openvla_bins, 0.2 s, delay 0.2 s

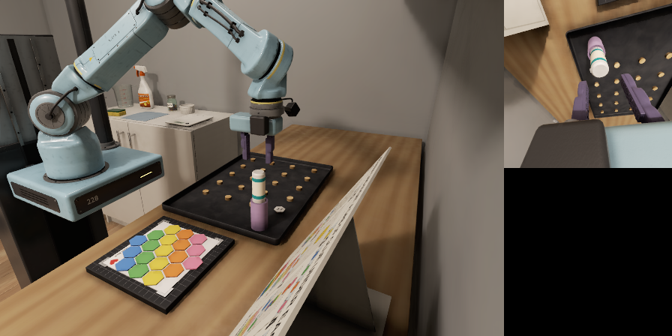R 32 -24 621, 2 92 39, -88 -16 45, 44. Base. Camera 1184, -2 -92 -39

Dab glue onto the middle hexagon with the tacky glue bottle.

129 149 137 128 128 128 155 128 128 128
